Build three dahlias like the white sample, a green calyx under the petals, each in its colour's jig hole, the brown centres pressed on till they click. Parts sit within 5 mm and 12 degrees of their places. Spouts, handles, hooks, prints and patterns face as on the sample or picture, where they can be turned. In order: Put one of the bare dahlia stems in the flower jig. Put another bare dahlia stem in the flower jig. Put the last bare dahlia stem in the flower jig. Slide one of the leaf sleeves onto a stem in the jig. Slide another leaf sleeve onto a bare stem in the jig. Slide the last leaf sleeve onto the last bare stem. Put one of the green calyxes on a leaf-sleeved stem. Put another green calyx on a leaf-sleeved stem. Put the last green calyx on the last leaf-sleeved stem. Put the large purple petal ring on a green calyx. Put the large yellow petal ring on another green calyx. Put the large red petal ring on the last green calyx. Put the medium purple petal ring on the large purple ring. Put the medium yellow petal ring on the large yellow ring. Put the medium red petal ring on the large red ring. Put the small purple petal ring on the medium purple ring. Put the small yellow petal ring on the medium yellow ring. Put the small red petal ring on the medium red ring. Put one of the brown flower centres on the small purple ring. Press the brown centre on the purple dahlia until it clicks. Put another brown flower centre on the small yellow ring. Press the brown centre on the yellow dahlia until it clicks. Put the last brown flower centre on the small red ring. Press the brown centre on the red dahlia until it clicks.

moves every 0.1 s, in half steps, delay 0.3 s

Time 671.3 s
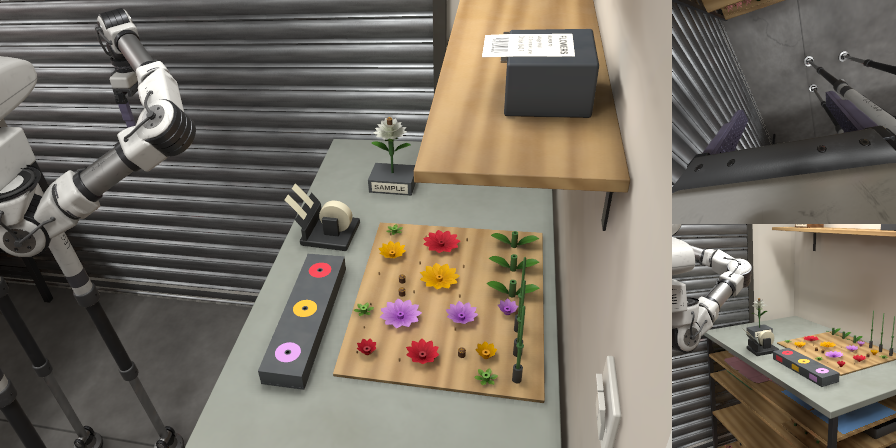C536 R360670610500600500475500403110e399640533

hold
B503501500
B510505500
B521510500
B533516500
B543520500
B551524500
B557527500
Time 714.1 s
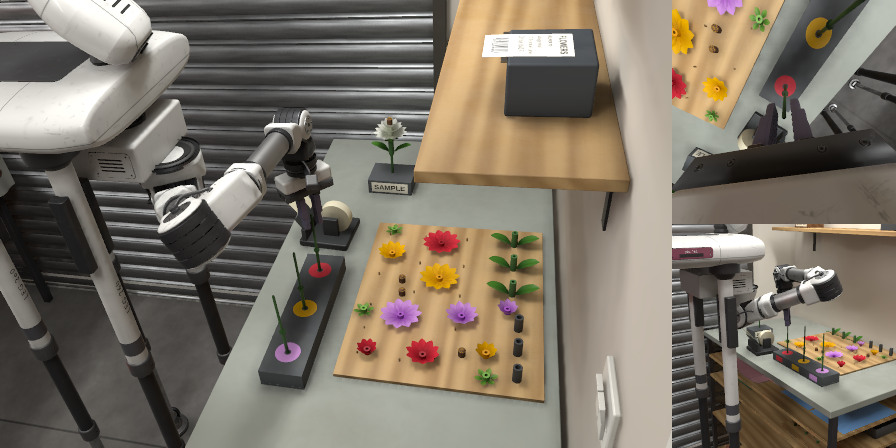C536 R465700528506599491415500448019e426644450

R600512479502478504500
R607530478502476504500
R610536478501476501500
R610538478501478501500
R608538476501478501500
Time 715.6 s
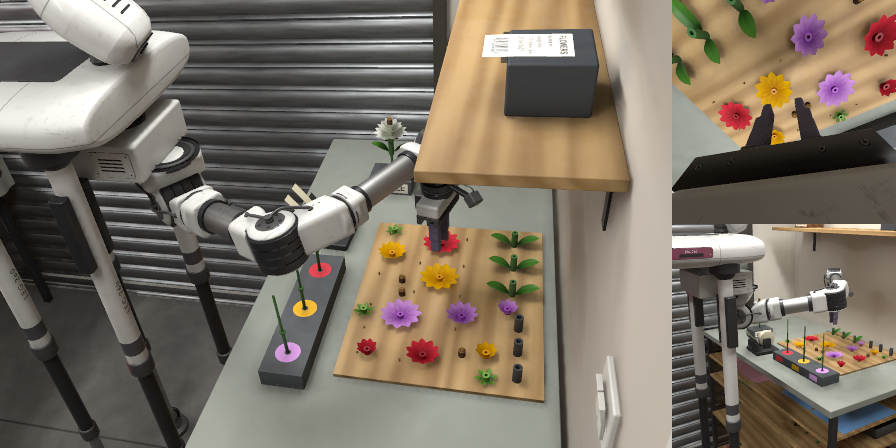C536 R536713511502600498453499412030e459664464

R607542478503478500500
R593550481501480499500
R573558484499484499500
R545552491499490499500
R521540498
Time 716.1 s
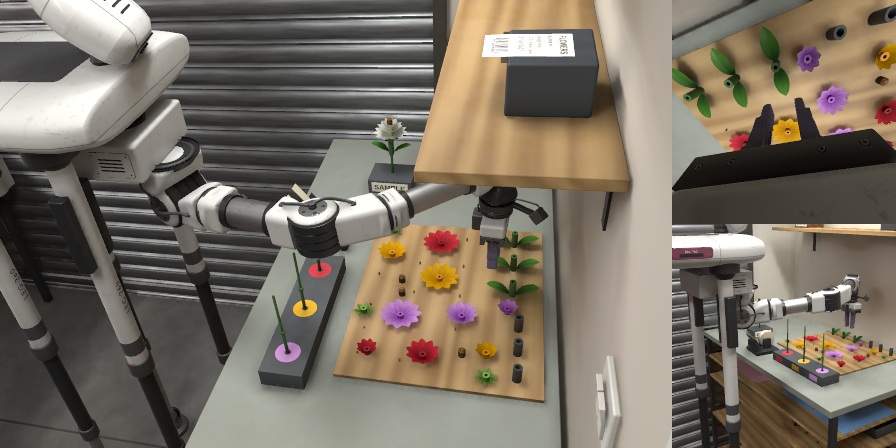C536 R562724505500600501471501404030e474671483

R507522498
hold
hold
hold
hold
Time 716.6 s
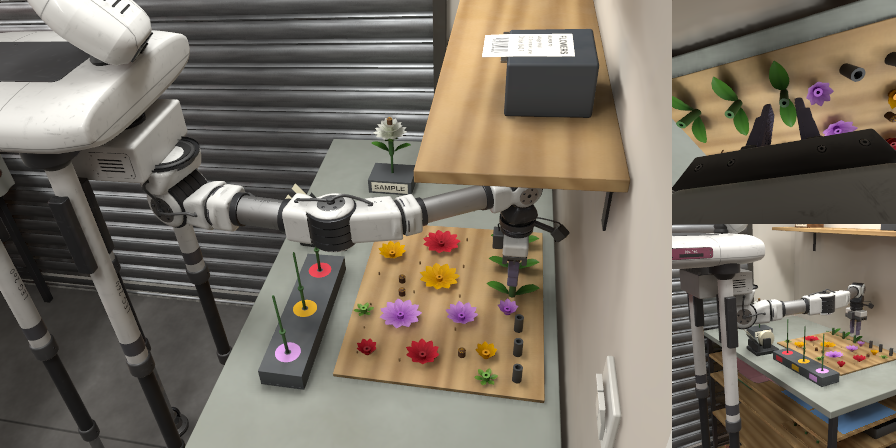C536 R568732504501600500475500403030e478675490

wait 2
R500502500
R500506500
R501510499
R501510499501498501500
R500510500
R500510500500500500500
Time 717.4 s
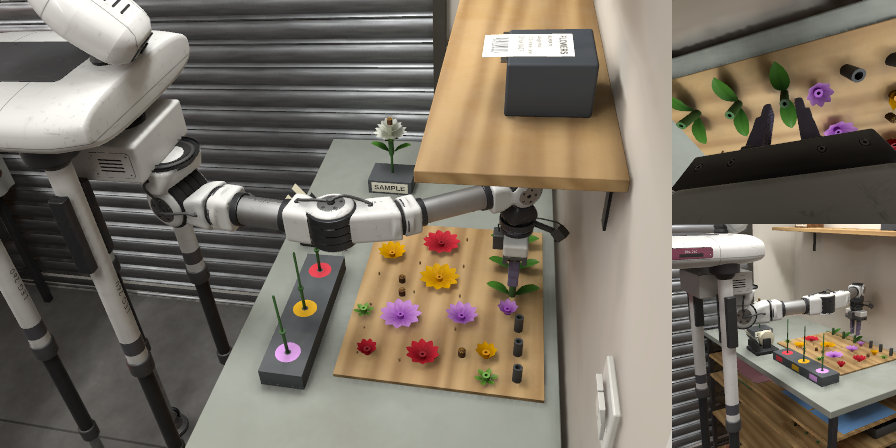C536 R568733504501600500475500403030e478676490

R499510499
R499510499
R500510500
R501510501
R501510501500500500496
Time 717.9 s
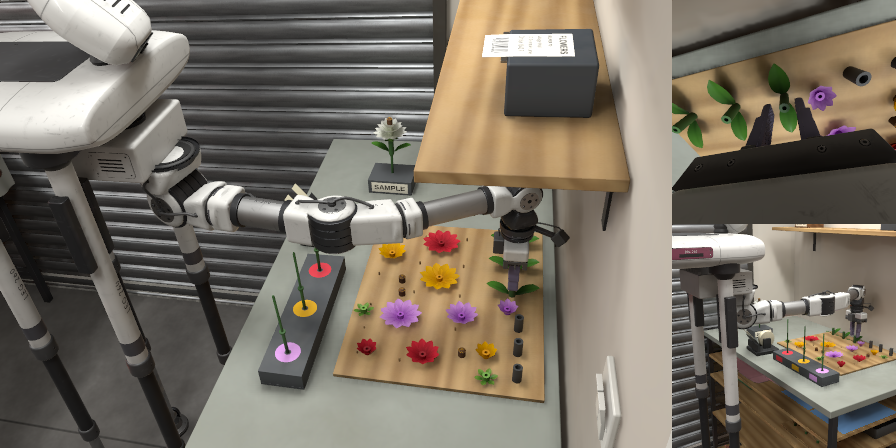C536 R568735503500600500475500403030e478677490

R500508500
R500506500
R500504500500500500496
R500502500500500500496
R500500500500500500496
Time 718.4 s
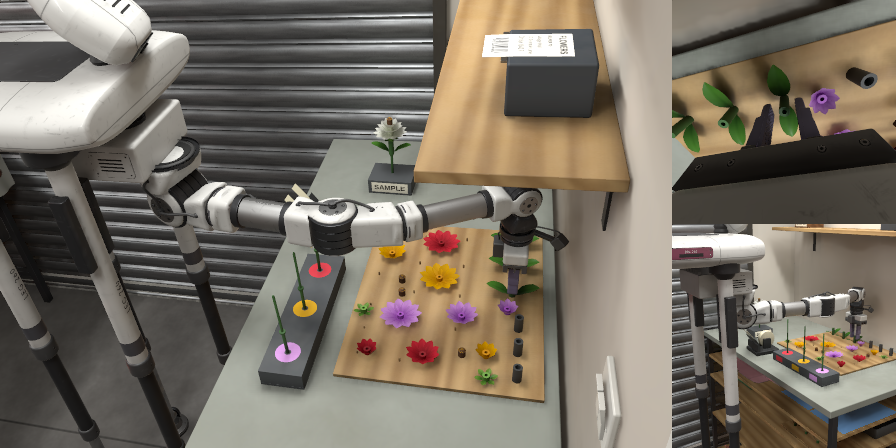C536 R568738504500600500475500403026e478678490

R500500500500500500496
R500500500500500500496
R500500500500500500496
R500500500500500500496
R500500500500500500496
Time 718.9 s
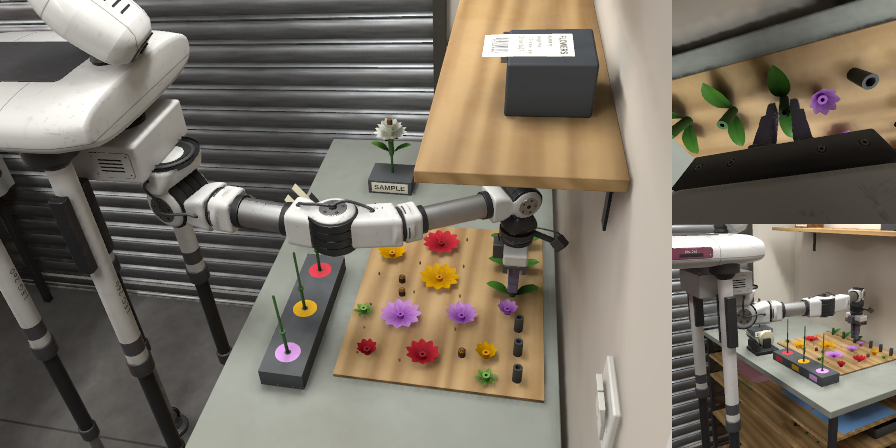C536 R568738504500600500475500403016e478678490

hold
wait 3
R500486500
R496470499
R481446493500506500500
R463432487500514500500
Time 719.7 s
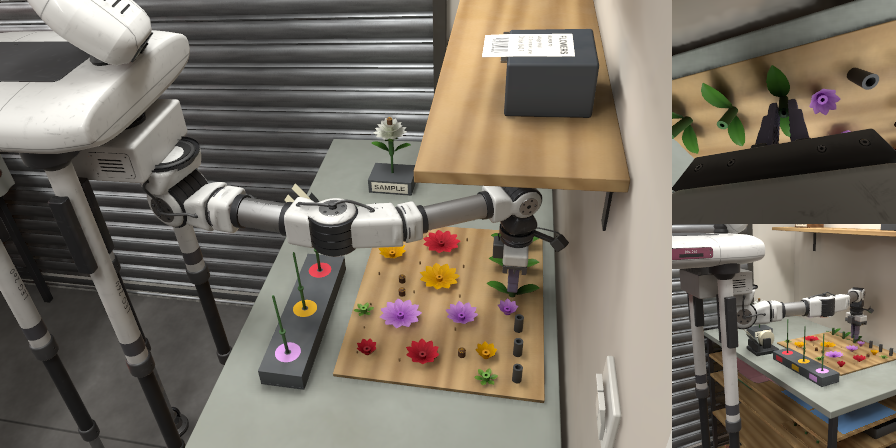C536 R568737504500600500475500403014e478678490

R434436476500526500500
R410450469501534501500
R396460467501538501500
R393460467501540501500
R395462466501540501500
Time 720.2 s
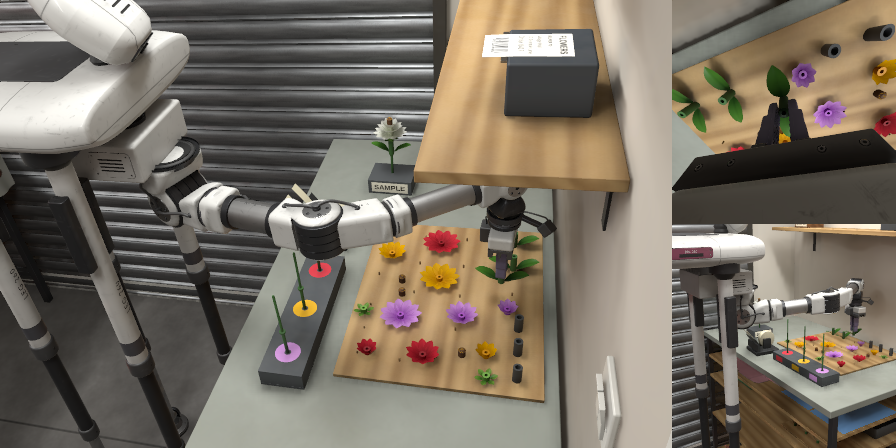C536 R556724500501600500461500408014e469670475

R395462466501540501500
R395462466500540503500
R395462466500540503500
R395462466501540501500
R395462466501540501500
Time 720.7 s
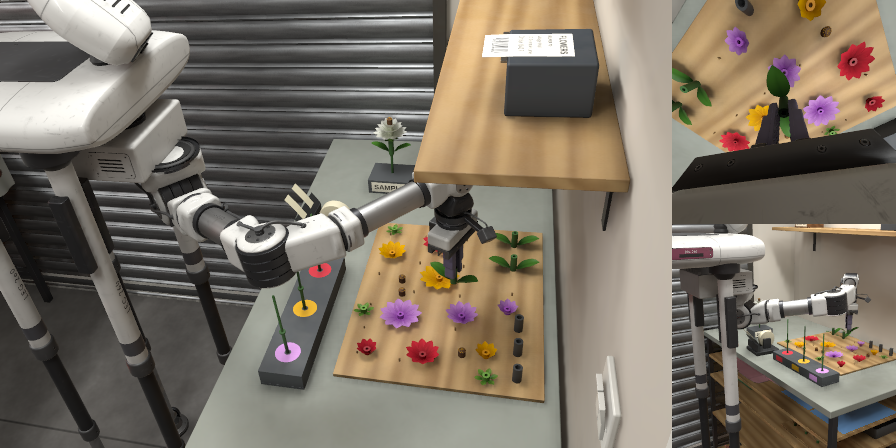C536 R530714492501600500432501427014e447664455

R395462466501540501500
R396460464501540501500
R395462466501540501500
R395462466501540501500
R396462464501540501500
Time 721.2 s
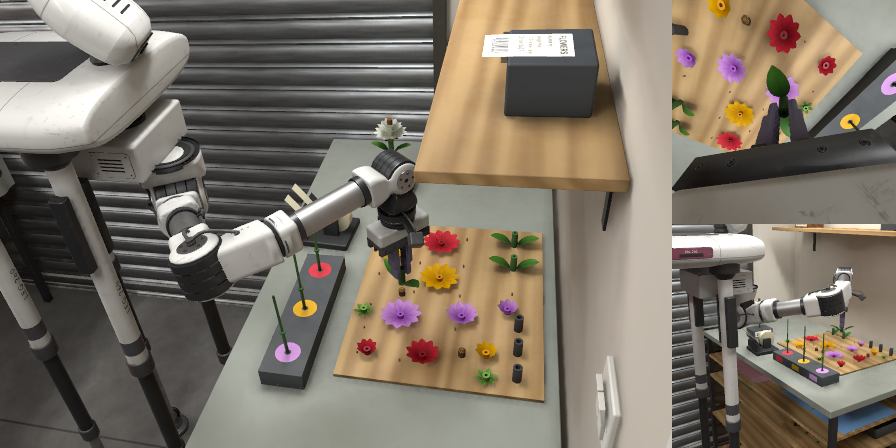C536 R503704483501600500411501454014e422658444

R396460464501540501500
R396460464500540503500
R396460467500540503500
R397462466501540501500
R397462466501538501500
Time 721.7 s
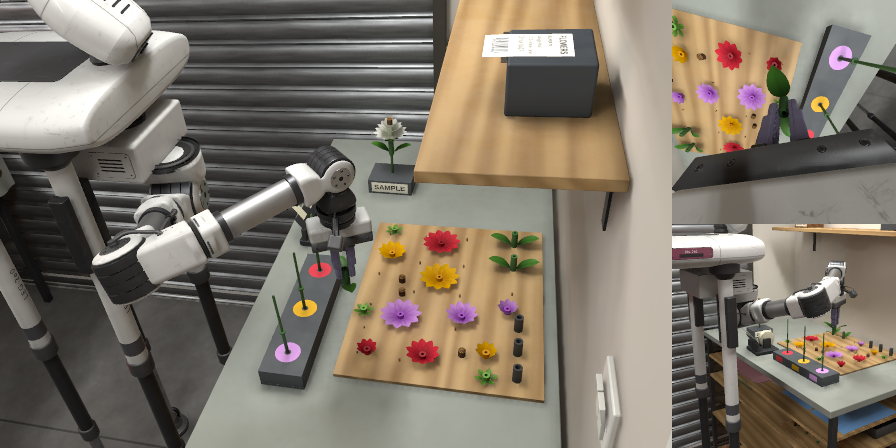C536 R477695475501600500401501487014e394653441

R402468467501536501500
R414478471501534501500e396474542
R443498481500524500500e423474537
R471514489e459488522
R491516497500502500500
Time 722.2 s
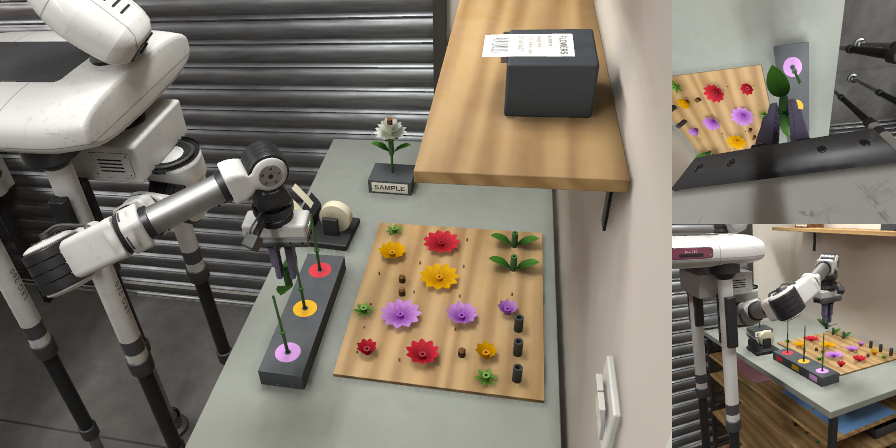C536 R452687468501600500402501519014e366650448

R500508497
hold
hold
hold
R500504500
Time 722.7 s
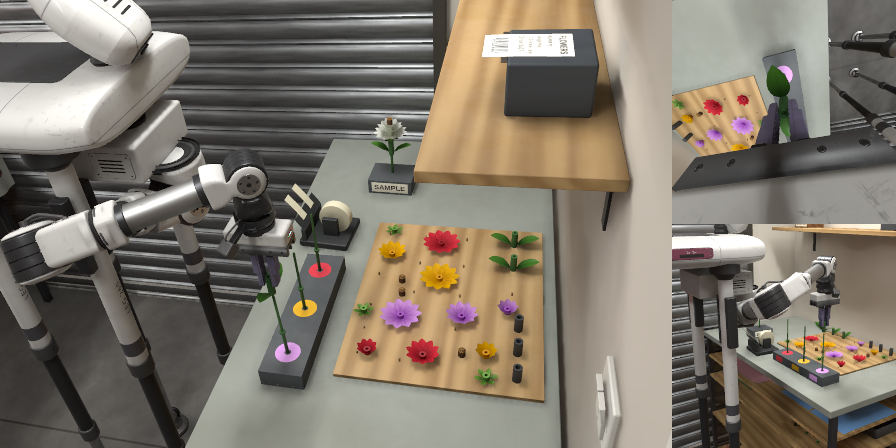C536 R448689466501600500403501524014e360649451

R500510500
R500512500
R500512500
R500510500
R500508500
hold
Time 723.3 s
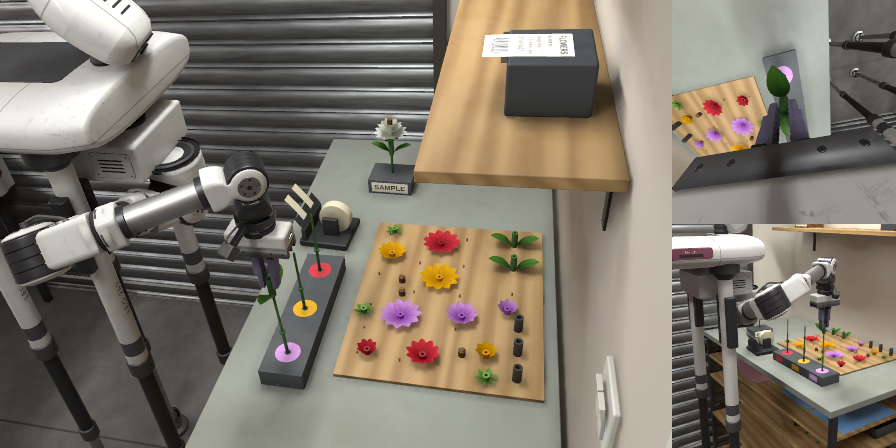C536 R448690466501600500403501524014e360650451

R500502500
hold
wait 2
R503508503
R504520507
R504540507
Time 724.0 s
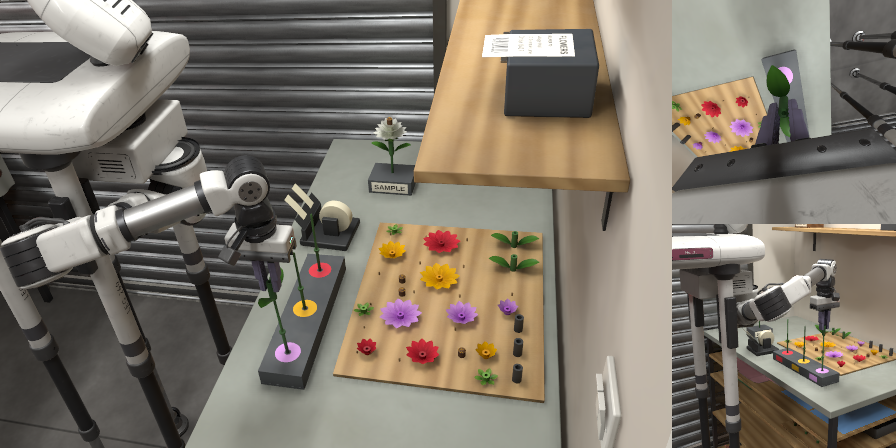C536 R448692466501600500403501524014e360651450

R503554503
R501564501
R500566500
R500562500
R500552500
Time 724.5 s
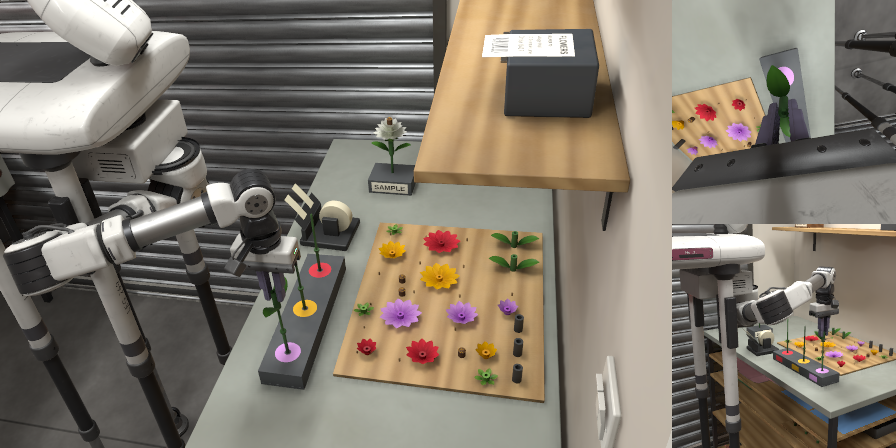C536 R449702467500600500403500524014e361655449

R500538500
R500524500500500500515
R500512500
hold
R500500500
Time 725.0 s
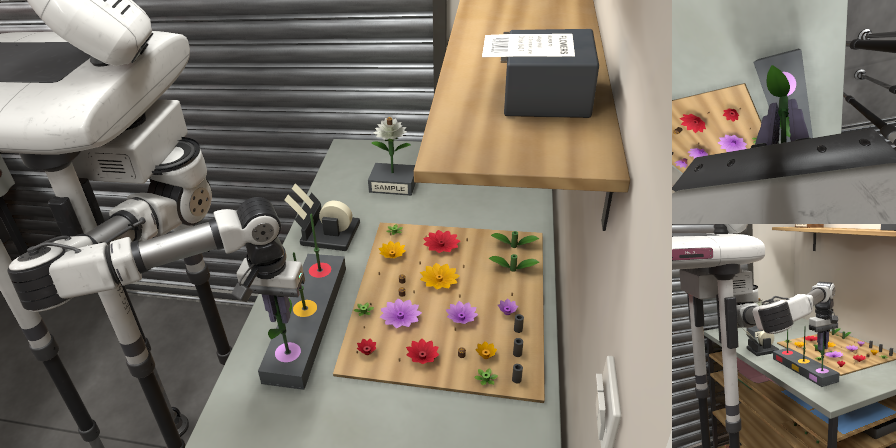C536 R449714467500600500403500524014e360661447

hold
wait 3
R500486500
R500470500
R499440499
R501416499
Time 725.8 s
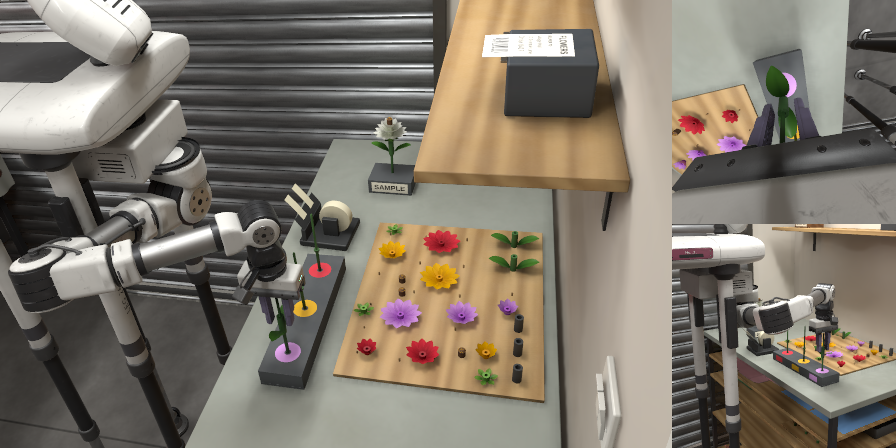C536 R449715467500600500403500524029e360660447

R509400503500498500500
R521402509500492500500e531446505
R551444524500480500500
R583490541500470500500
R603522549501464501500
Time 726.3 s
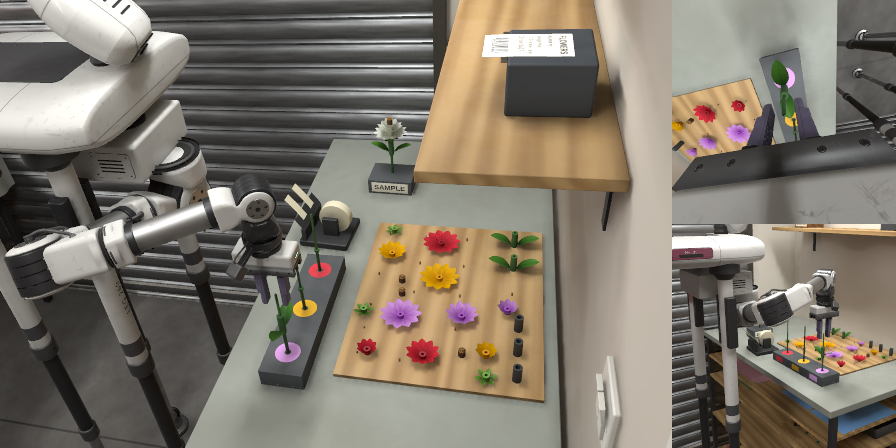C536 R450696467501600500403501523029e363651449

R606528549500462500500
R604528550500462500500
R603528551500462500500
R604530550500462500500
R603530549500462497500
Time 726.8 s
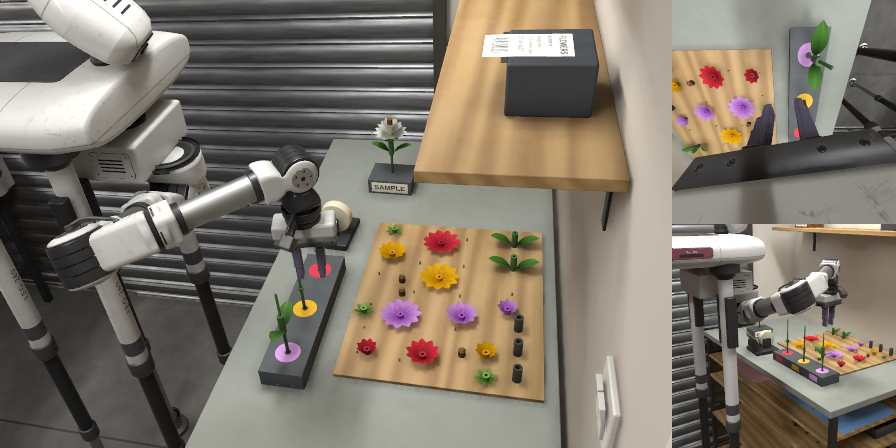C536 R472695477500600500400500496029e392648443

R603530549500462497500
R603530549500462497500
R604532550501462499500
R603532549501462499500
R603532549499462499500
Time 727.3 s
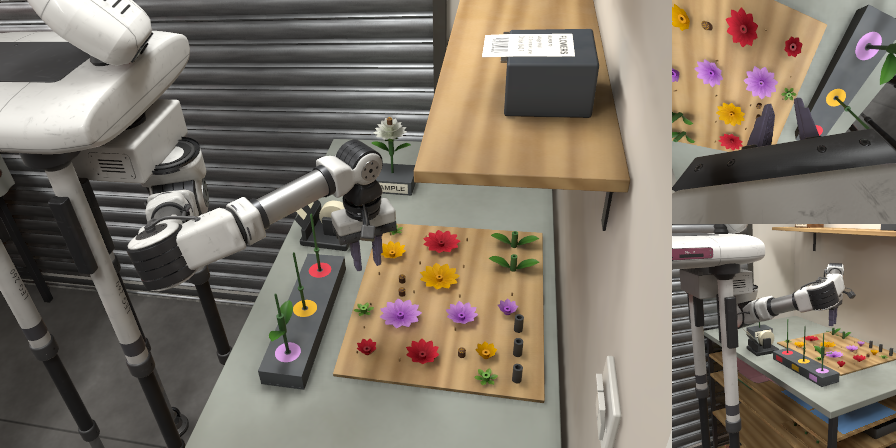C536 R498702490500600500407500464029e422652446

R603532549499462499500
R604532550500462497500
R604532547501464499500
R604532547500464497500
R604532547499462499500
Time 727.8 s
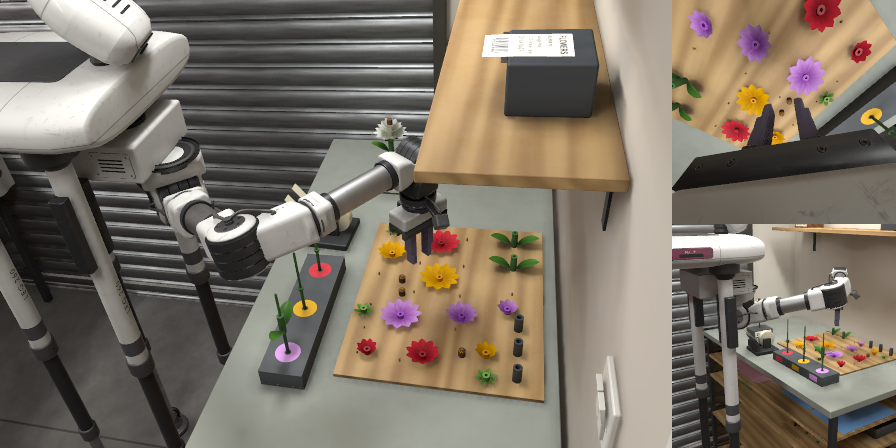C536 R524710502499600500424500435029e449659457

R603532549500462497500
R604532547501462499500
R604532547500462497500
R604534547499464499500
R590544542499468499500
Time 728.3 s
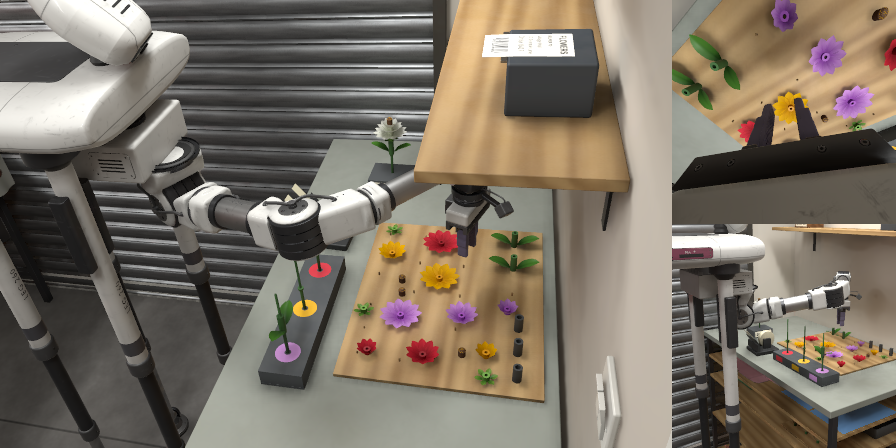C536 R550718514500600501448500414029e470665478

R571554532500474497500
R544552517500484497500
R521540504
R506522497
hold
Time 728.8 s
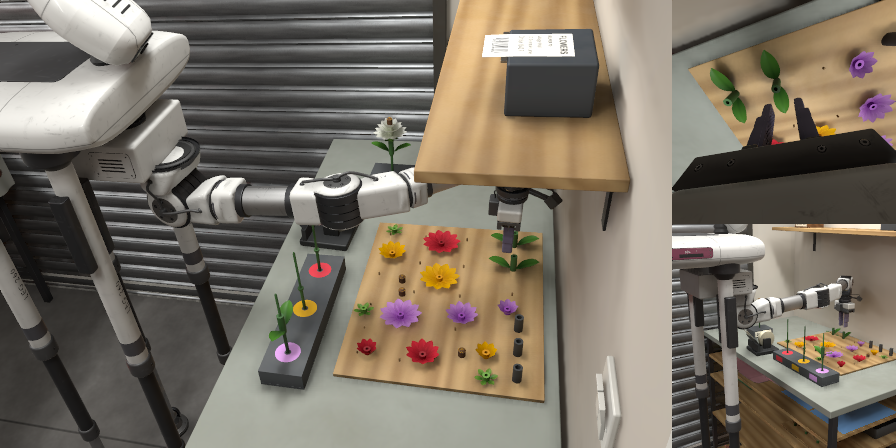C536 R572728524500600501474501403029e484673506

hold
hold
hold
hold
R500500500
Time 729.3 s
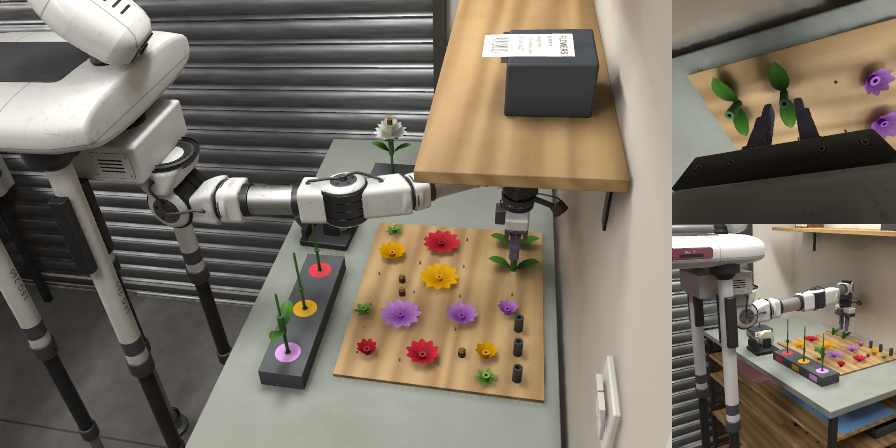C536 R573732524501600500475501403029e484675507

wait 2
R500502500
R500508500
R500512500
R500512500
R500512500
R500512500
R500514500
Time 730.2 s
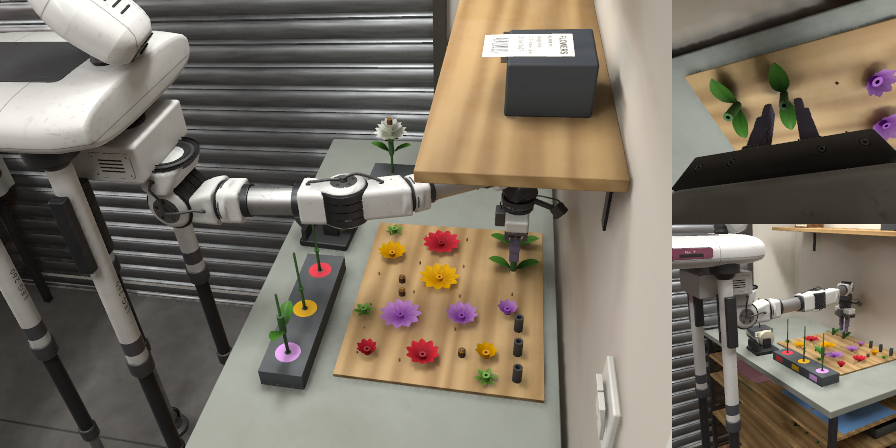C536 R573734524501600500475501403029e484676506

R501512499
R500512500500498500496
R500508500
R500506500
R501502499500500500496
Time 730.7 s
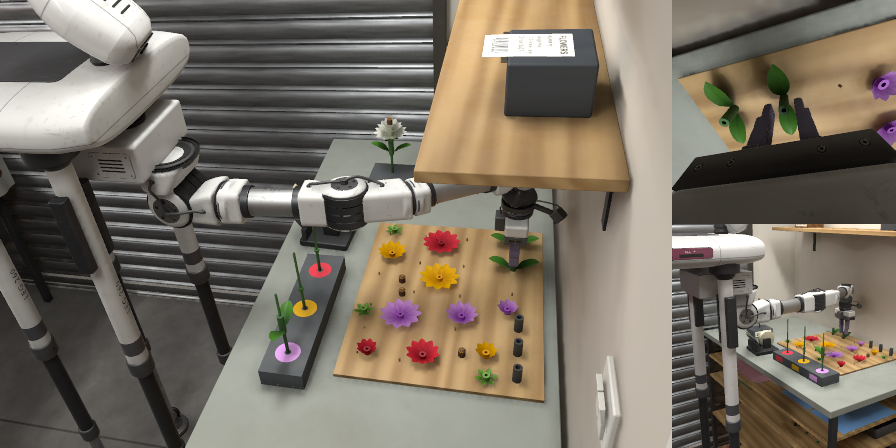C536 R573737524500600500475501403029e484677507

R500502500500500500496
R499500501500500500496
R500500500500500500496
R500498500500500500496
R500500500500500500496
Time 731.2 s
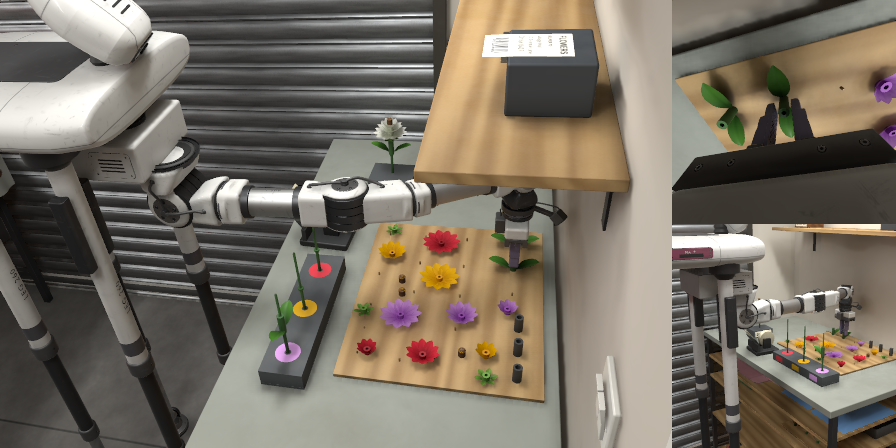C536 R573738524500600500476501403019e484678507

R500500500500500500496
hold
R500498500500500500496
R500488500
R497472500500502500500
R484448496500506500500
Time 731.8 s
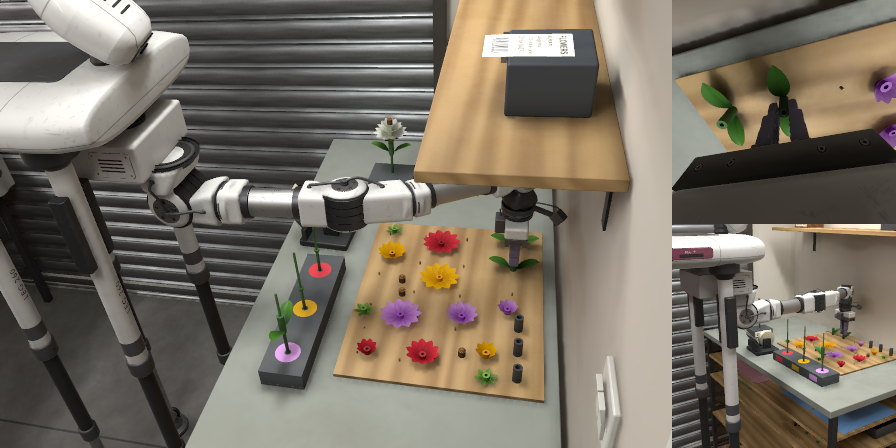C536 R573738524500600500476500403014e484678507

R464434491500514500500
R436436483500524500500
R410448478501534501500
R398458474501538501500
R395462474501540501500
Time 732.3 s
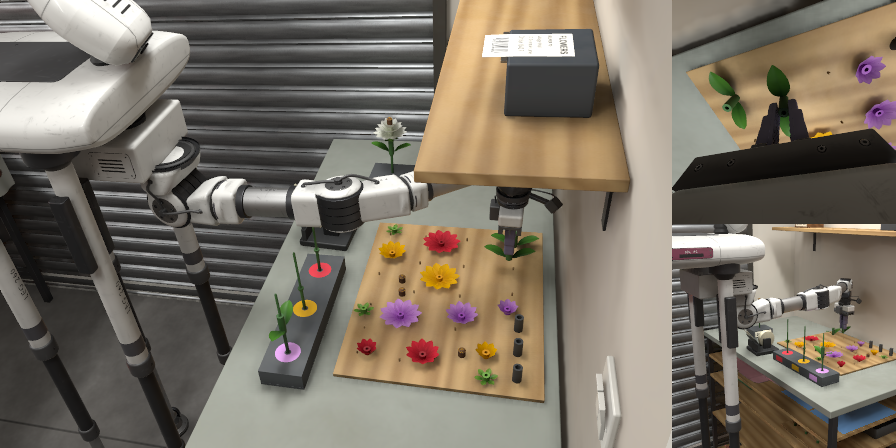C536 R567726523501600500467500406014e480670495

R396462475501540501500
R396460475501540501500
R396462473502540504500
R396462473502540504500
R396462475501540501500
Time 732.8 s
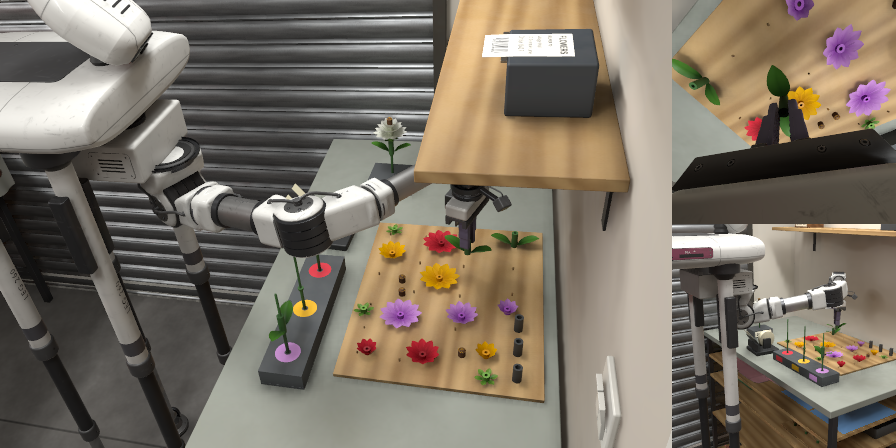C536 R541716517502600500437501422014e463662469

R396460475501540501500
R396460475501540501500
R398462474500540503500
R398462474500540503500
R398460474501540501500
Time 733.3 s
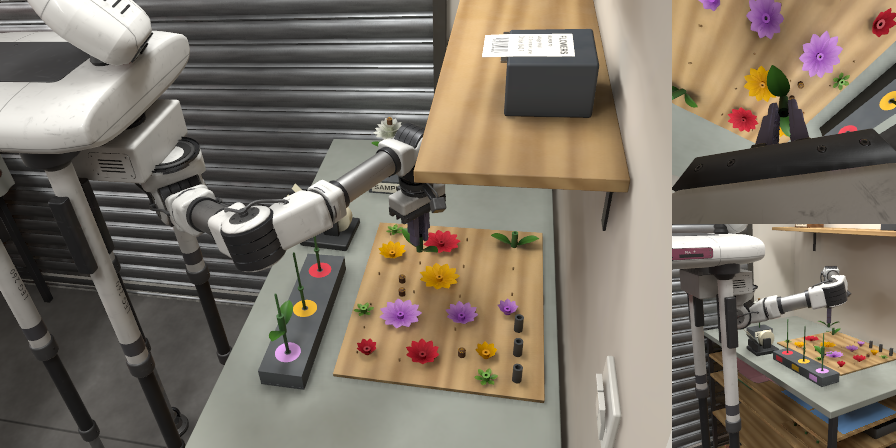C536 R515706510501600500415501448014e443654455

R398460474501540501500
R399462475501540501500e396464478
R399462475501540501500e394468484
R399460475501540501500
R398460474501540501500
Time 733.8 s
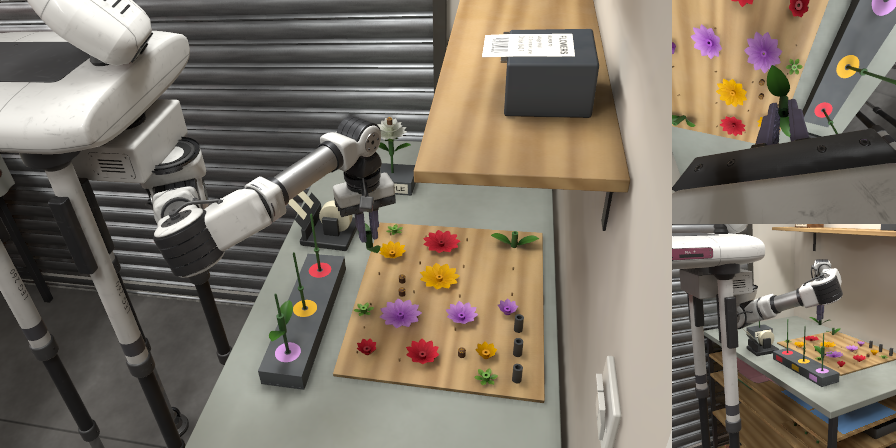C536 R489696504501600500402501480014e419646447

R399462475501540501500
R405468475501538501500
R416478478500532503500
R445498486501522501500
R474514495
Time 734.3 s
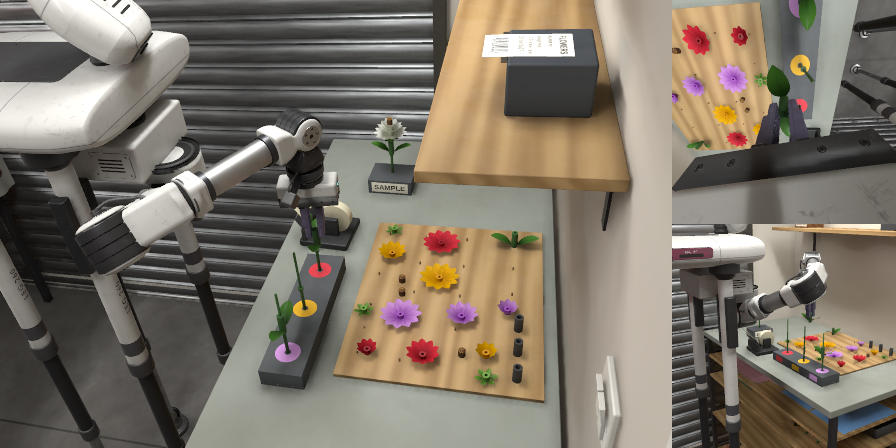C536 R464687498501600500401501514014e390642446

R493516499500504500500
hold
hold
hold
R501502499
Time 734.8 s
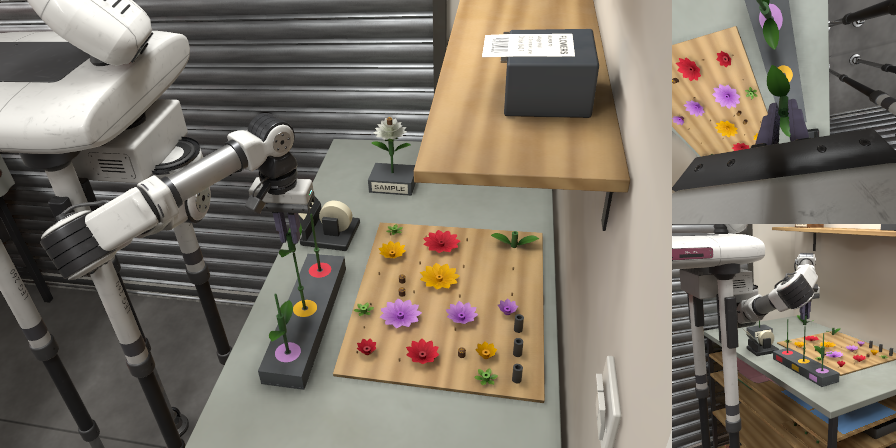C536 R456689497501600500403500524014e381643446

R501506499
R501510499
R501510501
R501510501
R500510500
hold
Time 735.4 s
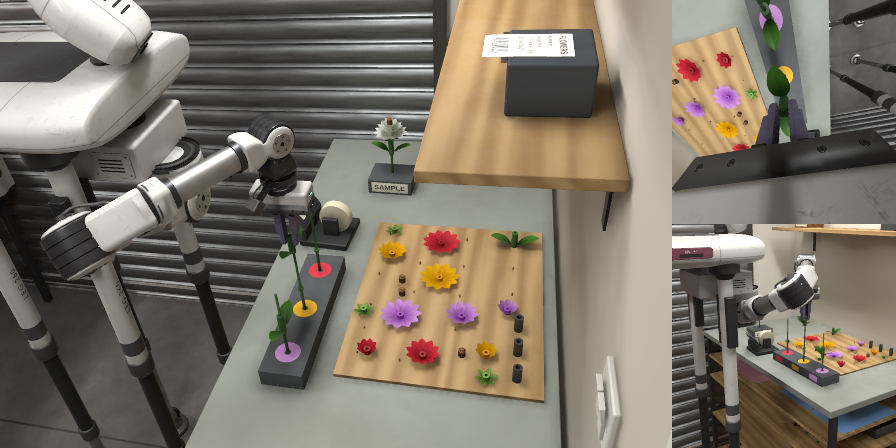C536 R456690496501600500403501524014e381644446

hold
R500500500
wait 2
R502510504
R502522507
R503540506
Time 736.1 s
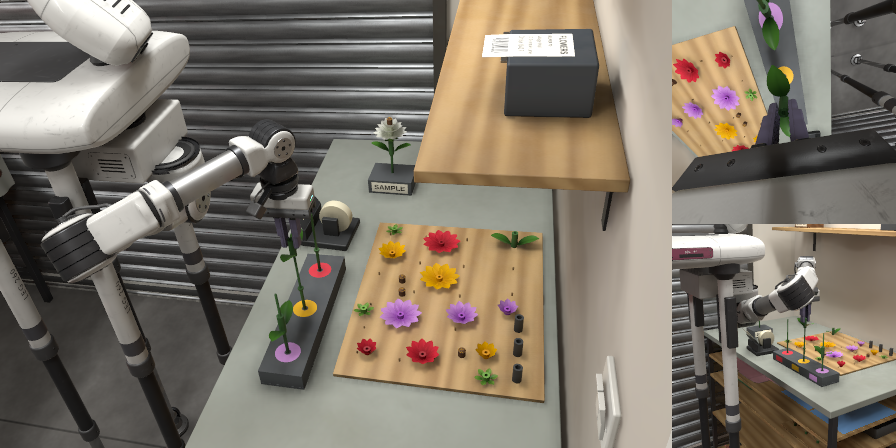C536 R456692497501600500403501524014e381645446

R502554504e504512496
R501562501e503514494
R500564500
R500560500
R500554500
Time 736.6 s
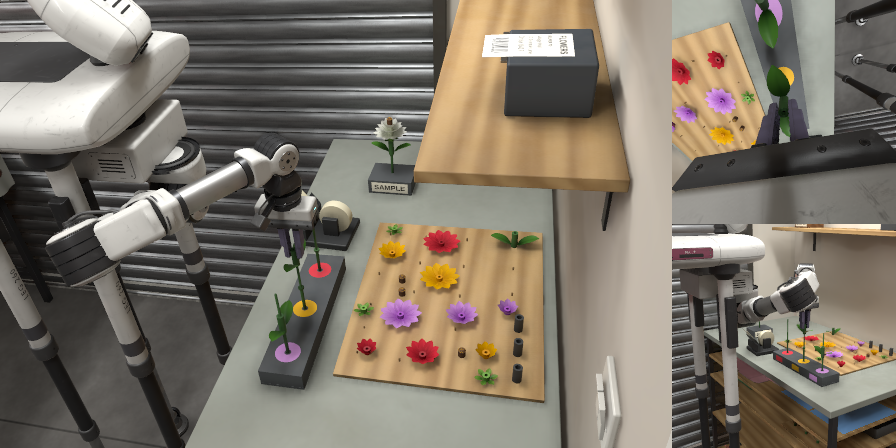C536 R457702497500600500403500524014e383647445

R500538500
R500524500500500500515
R500512500
hold
hold
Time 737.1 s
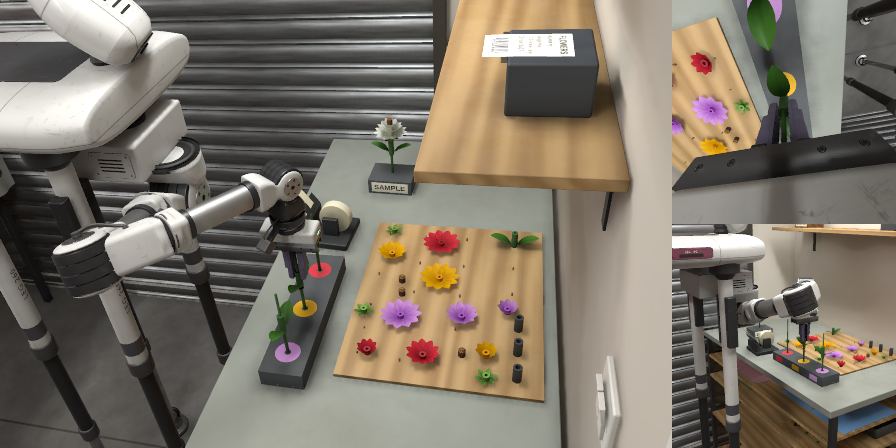C536 R457714497501600500403500524014e384651443

hold
hold
hold
hold
R500486500
R500470500
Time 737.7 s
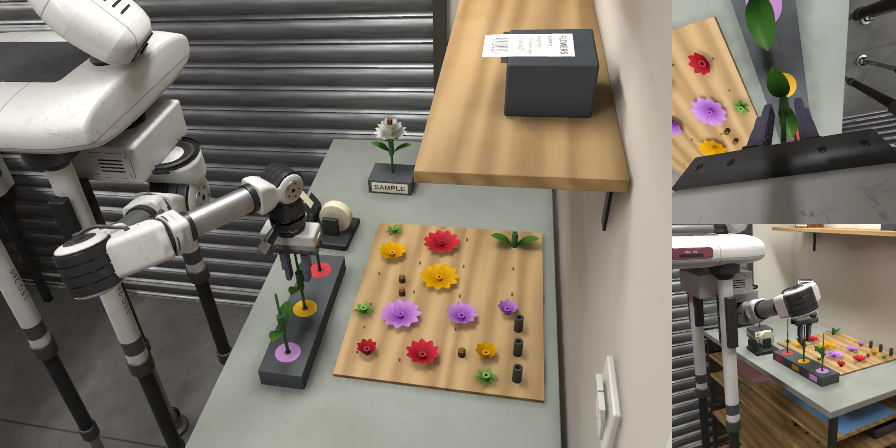C536 R457715497501600500403500524029e384651443

R500444500
R501422499
R506404500500498500500
R517406505499494501500
R550444520499482501500
R581488534497470500500e620508490
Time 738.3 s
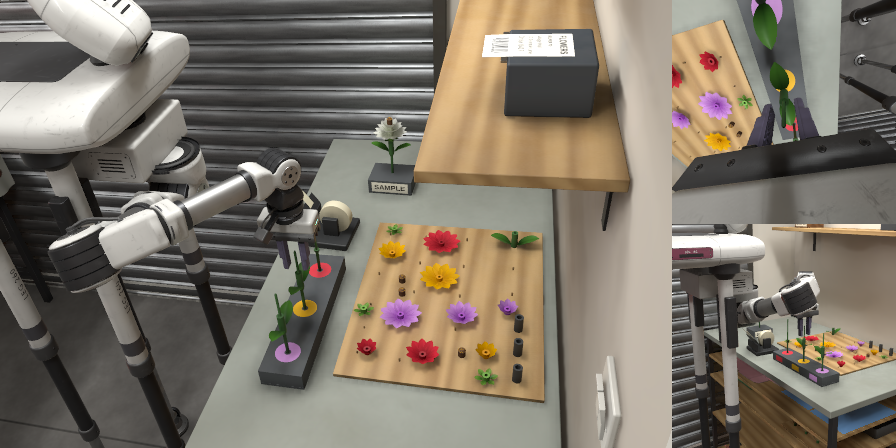C536 R457702497501600500403501524029e383646445

R601520542499462499500e641528491
R604528542499462499500e634524504
R603530540497462497500
R601530542497462497500
R601530542497462497500
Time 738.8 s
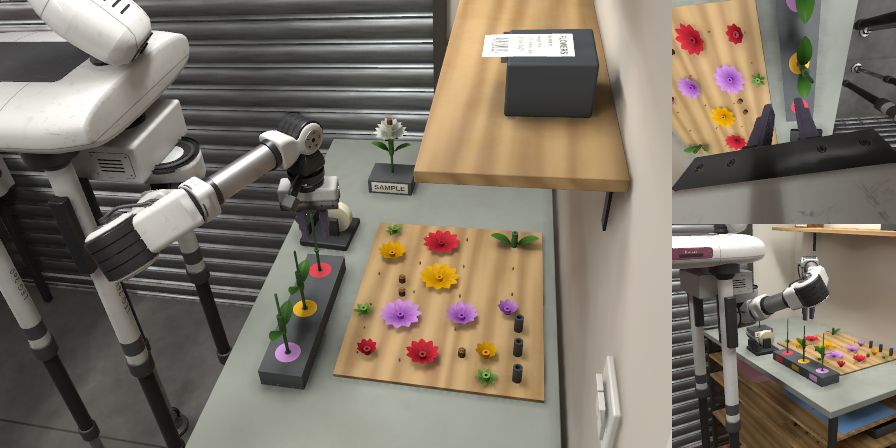C536 R474694504501600499400501503029e409646445

R604530542497462497500
R604530542498462496500
R604530542498462496500
R603530540498462496500
R603530540497462497500
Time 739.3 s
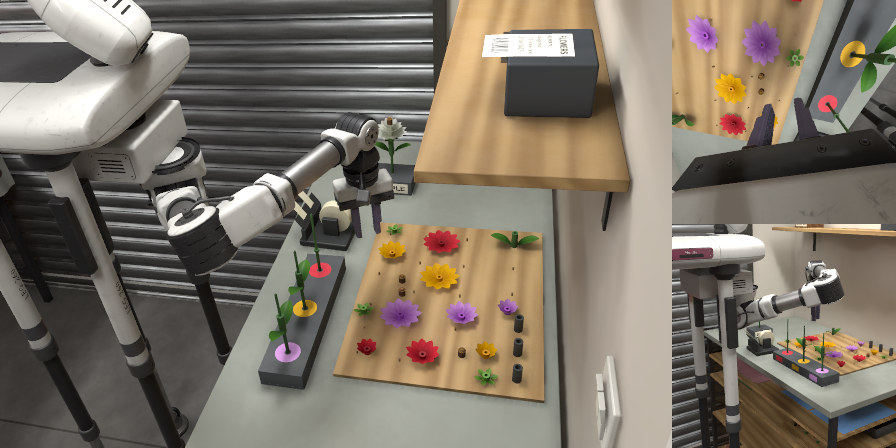C536 R499701514502600497405501470029e437650452

R603532540497462497500
R604530542497462497500
R604530542498462496500
R604530542498462496500
R603532540497462497500
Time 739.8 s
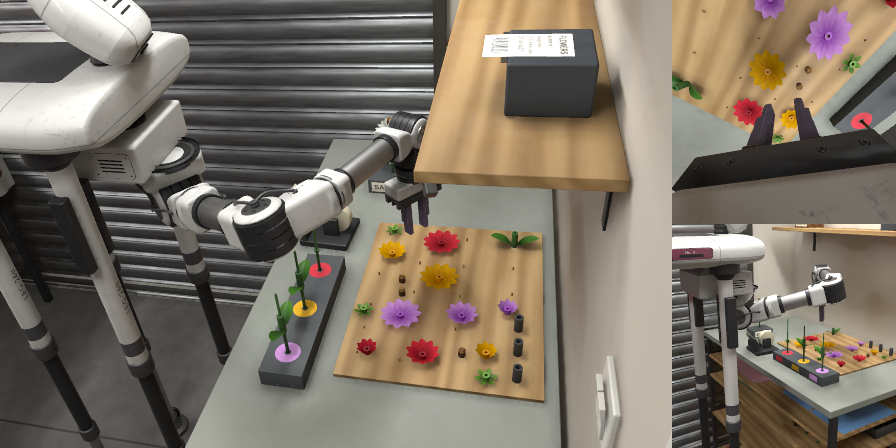C536 R525709524505600497419502441029e458657466

R604530542497462497500
R604530542497462494500
R604530542498460496500
R604530539497460497500
R604532539497462497500
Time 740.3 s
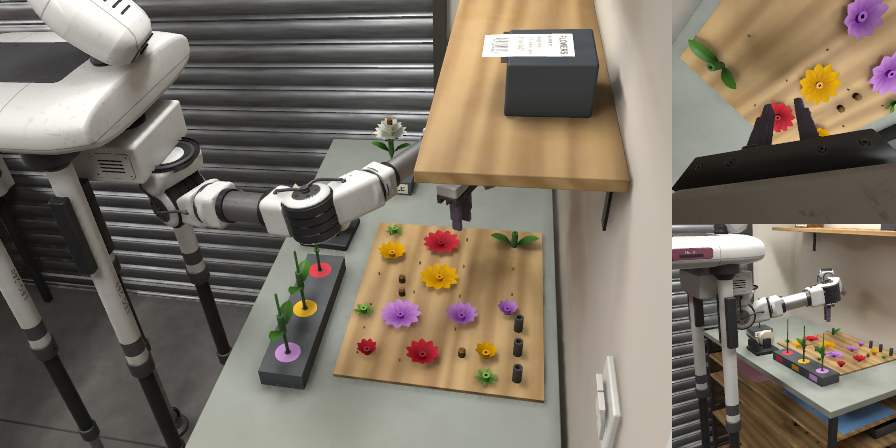C536 R551716534507600497443501418029e475663486

R590544533497468494500
R568554527498476496500
R541550512498486496500
R518536504
R506520497
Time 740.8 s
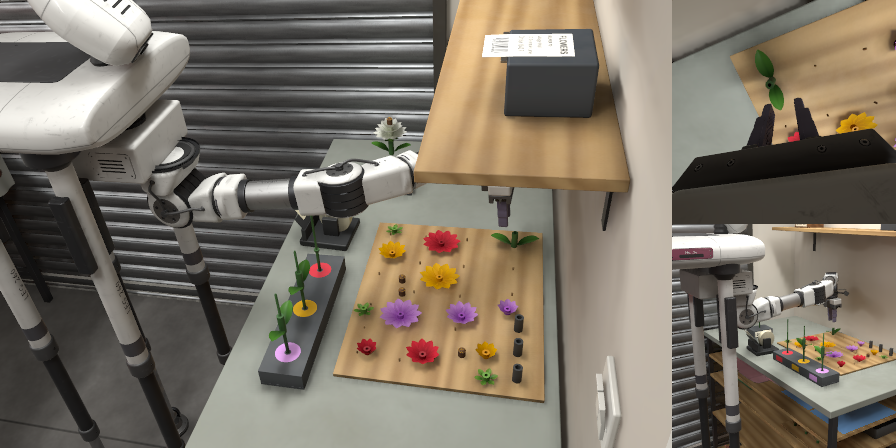C536 R575725544509600498471501404029e486672514

R501508499500500500500
hold
hold
hold
hold
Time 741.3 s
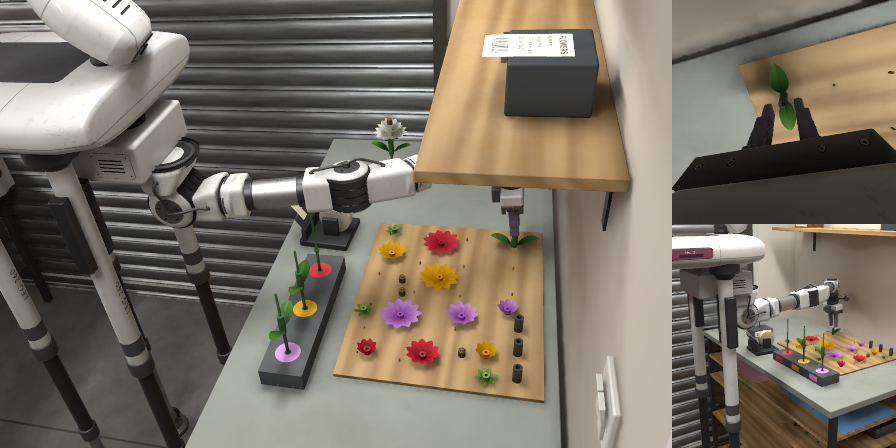C536 R578732545510599498475500403029e486675518

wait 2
R501504501
R501508501
R500510500
R500510500
R500510500
R500512500500498500500
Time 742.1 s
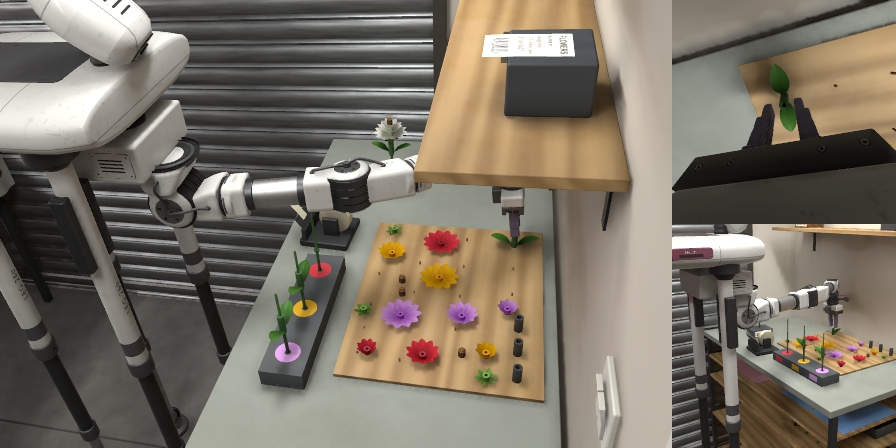C536 R579733545510599498475500403029e486675519

R500512500
R500512500
R500510500
R500510500500500500496
R500510500
